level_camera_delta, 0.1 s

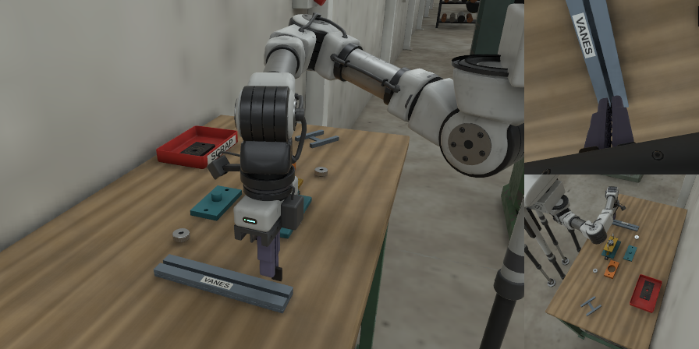R 3 376 484, 0 100 0, 40 0 92, 4. Base. Camera 1316, -1 43 90, 100 2 0

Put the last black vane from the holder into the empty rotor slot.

R500451514500500500496 B500500500
